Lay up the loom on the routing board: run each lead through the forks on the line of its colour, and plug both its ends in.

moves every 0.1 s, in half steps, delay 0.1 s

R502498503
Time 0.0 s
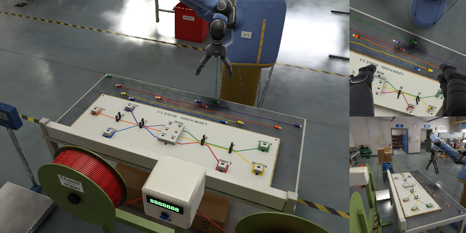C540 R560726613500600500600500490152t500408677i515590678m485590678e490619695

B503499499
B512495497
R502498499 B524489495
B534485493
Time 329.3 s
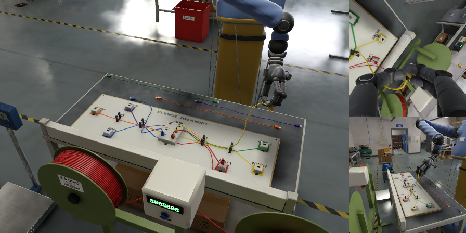C540 R605700504485573433527438427000t500486661i515499657m485517662e527585589

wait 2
Rm500485492
R504498502
R507500503
R510504503
R512506503500502500500
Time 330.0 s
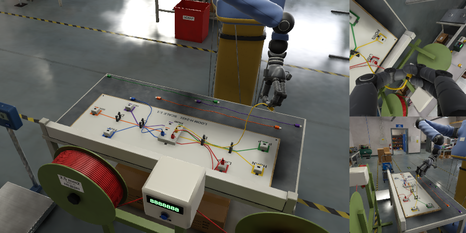C540 R605700504485573433527438427000t500486661i515499657m485517662e527585589

R514508502
R516510501
R516514498e515514494
R519518496e521516492
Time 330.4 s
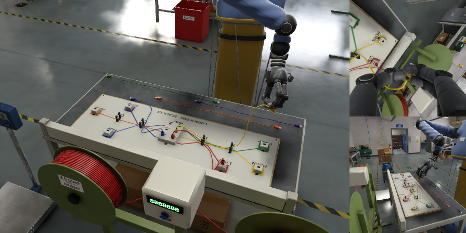C540 R608703504485573433527438426000t500486661i515499657m485517662e529587588

R523520494e523522491
R524524492e523524491
R521524492
R518518494
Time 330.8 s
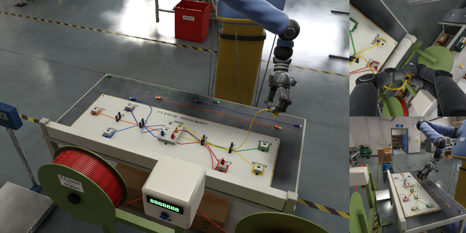C540 R612708502485573433527438426000t500486661i515499657m485517662e535590586

R510510497
hold
hold
hold
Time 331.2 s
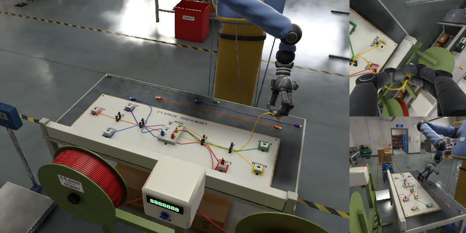C540 R614711501485573433527438426000t500486661i515499657m485517662e537593586

hold
hold
R503502500496494498500
R502508499493488497500
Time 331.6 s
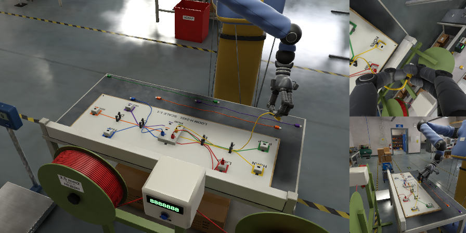C540 R614711501485572433527438427000t500486661i515499657m485517662e537593586

R496516495491478494500t500510494
R497522492489470491500t500509494
R493528490485464489500t500511493i500498499m500484491e395534529
R495528489483460487500t500512492i500497498m500482490e380560535
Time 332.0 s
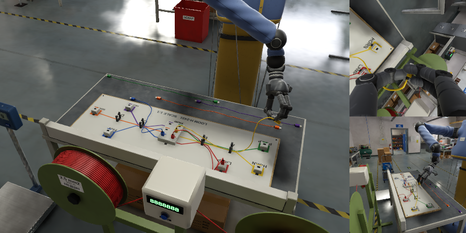C540 R614715499500568426536431437000t500486661i515499657m485517662e526595588

R492532486482458489500t500514491i500496497m500481489e381578540
R494534485479456488500t500515490i500495497m500480488e393584543
R494540482477454492500t500517488i500494496m500478487
R494548477473454497500
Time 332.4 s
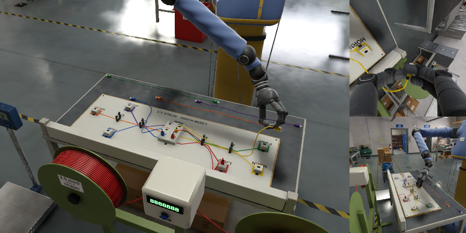C540 R613723495527557423547422459000t500487660i515499657m485517662e504609595

R494556472471456504500i500494496e445630537
R492562469472462516500t500517489e460636534
R485568469476468525500e495598516
R495560469482476533500e526550496
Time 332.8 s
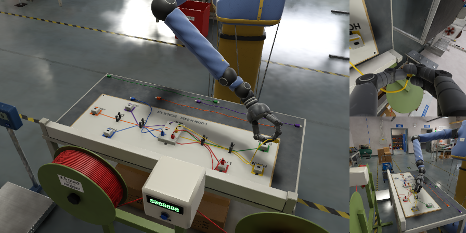C540 R611736488545546424562422489000t500487660i515498657m485517662e495629601

R499562481489488540500e541528482
R499548491498496546500e539514482
R494540502506504550500
R488528511514510549500
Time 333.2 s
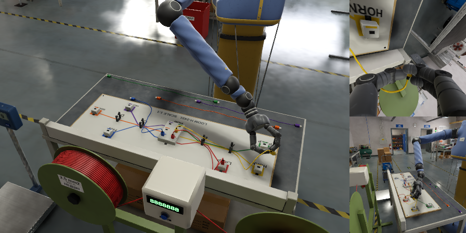C540 R610749484536555425583444498000t500487660i515498657m485517662e502635599

R491524519516512550500
R490522520519514550500e591480461
R491522521519514550500e603490462
R491522519519514550500e611508466
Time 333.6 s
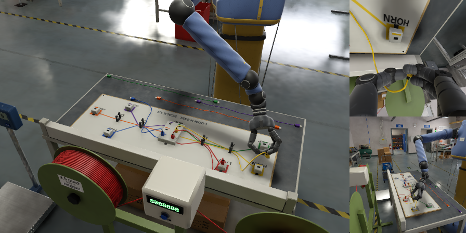C540 R606755488508571430596477487000t500487660i515499657m485517662e515630592

R491528519518514546500e618522471
R495530516514514539500
R497530512508510529500
R498530511506506518500
